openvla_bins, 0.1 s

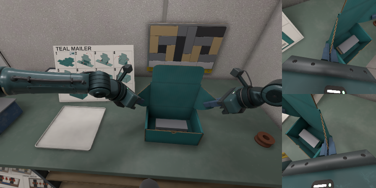R 265 39 533, -47 20 86, 75 -43 51, 2. L -3 26 550, 56 25 79, 62 50 -60, 2. Base. Camera 1385, 0 -77 -63

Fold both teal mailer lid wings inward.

124 129 126 128 140 140 0 131 129 126 128 114 116 1 128 128 128
